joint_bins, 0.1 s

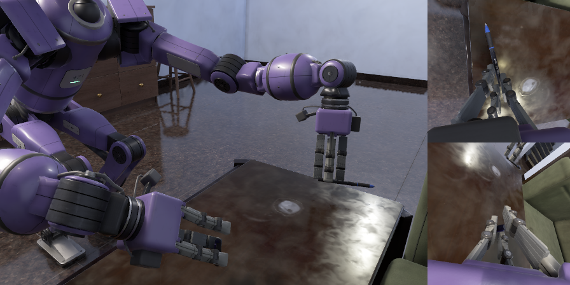R joints 80 64 -19 69 -70 61 -102, 842 -225 69, 39 74 -54, 85 -6 52, 8. L joints 112 37 -15 39 44 -94 27, 902 178 54, 10 -18 -98, 28 -94 20, 8. Torso joints 22. Camera 1131 -625 463, -55 74 -38, 81 59 0

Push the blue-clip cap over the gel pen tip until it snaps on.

125 133 130 140 128 119 151 0 118 132 127 156 127 126 126 1 128
